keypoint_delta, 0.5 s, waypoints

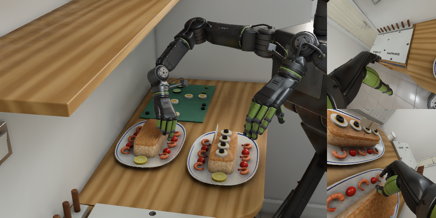R -18 786 1433, -14 99 -6, 36 0 -93, 16, tips 15 25 124, 16 69 126, 6 44 74, -10 40 66, -22 39 59. L 243 541 1017, 0 100 0, 85 0 53, 96, tips 15 12 123, 21 -106 124, 4 -106 125, -13 -107 122, -28 -104 102. Base. Camera 858, -2 43 90, 100 4 0

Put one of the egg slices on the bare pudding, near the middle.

R499491500498501506502501497t500494500i500505500m500500500r500500499l500500500 L499500500 B500500500
